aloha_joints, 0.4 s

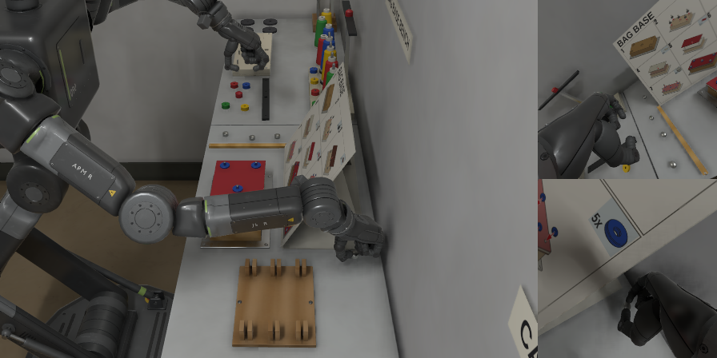R joints 51 16 -23 50 44 -61 -27, 658 -215 13, 0 0 -100, 87 50 0, 3, tips 18 33 106, 19 59 108, 6 44 69, -10 40 61, -21 40 55. L joints 65 76 -61 132 56 -75 57, 408 289 192, 0 0 -100, -100 0 0, 21, tips 17 -22 106, 17 -72 107, 6 -44 74, -10 -40 66, -21 -39 60. Torso joints 313. Base. Camera 525 -1117 862, -4 81 -58, 100 3 -2
[1.127, 1.318, -1.070, 2.299, 0.981, -1.304, 0.993, 0.21, 0.017, -0.022, 0.106, 0.017, -0.072, 0.107, 0.006, -0.044, 0.074, -0.010, -0.040, 0.066, -0.021, -0.039, 0.060, 0.895, 0.281, -0.409, 0.869, 0.769, -1.063, -0.471, 0.04, 0.018, 0.033, 0.106, 0.019, 0.059, 0.108, 0.006, 0.044, 0.069, -0.010, 0.040, 0.061, -0.021, 0.040, 0.055, 0.313, 0.000, 0.000, 0.000]

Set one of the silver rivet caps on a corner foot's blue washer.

[1.127, 1.318, -1.070, 2.299, 0.981, -1.304, 0.993, 0.21, 0.017, -0.022, 0.106, 0.017, -0.071, 0.107, 0.006, -0.044, 0.074, -0.010, -0.040, 0.065, -0.021, -0.039, 0.059, 0.706, 0.459, -0.353, 1.433, 0.780, -1.324, -0.242, 0.00, 0.018, 0.037, 0.103, 0.020, 0.053, 0.105, 0.007, 0.044, 0.064, -0.010, 0.041, 0.058, -0.021, 0.041, 0.052, 0.313, 0.000, 0.000, 0.000]
